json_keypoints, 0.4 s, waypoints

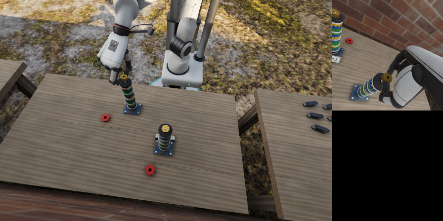R 455 -256 280, 0 0 -100, 93 -36 0, 14, tips 24 42 154, 25 89 156, 9 64 89, -15 61 80, -31 59 72. Base. Camera 922 -24 853, -49 -2 -87, -11 99 4
{"arm": {"points": [455.1, -255.8, 400.0, 439.6, -250.1, 280.0, 471.0, -262.0, 280.1], "thumb": [24.4, 41.9, 154.2], "index": [24.8, 89.3, 155.6], "middle": [9.3, 64.2, 89.3], "ring": [-14.7, 61.1, 79.6], "little": [-31.2, 59.3, 72.4]}, "base": [0.0, 0.0, 0.000]}

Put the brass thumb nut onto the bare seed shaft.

{"arm": {"points": [455.5, -255.1, 388.2, 446.2, -251.6, 268.2, 464.9, -258.7, 268.3], "thumb": [25.2, 49.7, 151.6], "index": [25.9, 81.5, 152.5], "middle": [9.3, 64.3, 89.3], "ring": [-14.6, 61.0, 79.5], "little": [-30.2, 58.8, 72.7]}, "base": [0.1, 0.1, 0.000]}
